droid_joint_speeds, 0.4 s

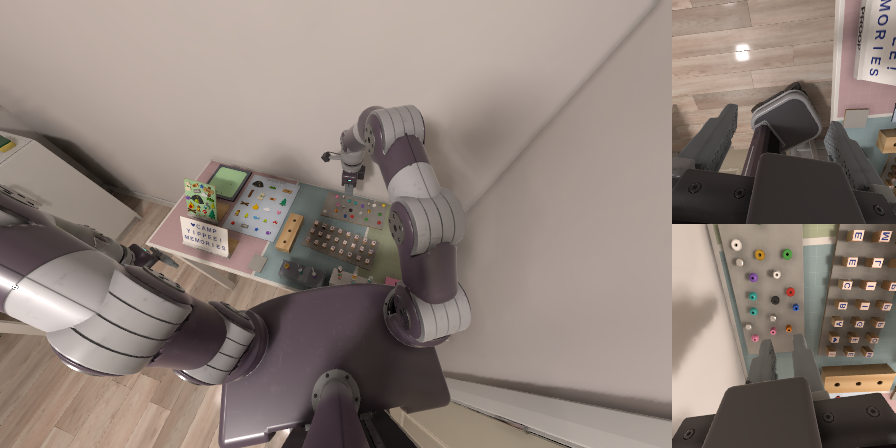R joints -6 44 20 75 0 41 114, 531 -140 172, 0 0 -100, -95 32 0, 21. L joints 52 11 30 110 0 29 -4, 263 445 235, 0 1 -100, 74 -68 0, 94. Torso joints 782. Base. Camera 8 -9 860, 49 -8 -87, -15 -99 0

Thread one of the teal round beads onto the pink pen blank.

[0.18, 0.68, -0.10, -0.57, 0.00, -0.01, 0.04, 0.78, 0.00, 0.00, 0.00, 0.00, 0.00, 0.00, 0.00, 0.00, 0.000, 0.000, 0.000, 0.000]
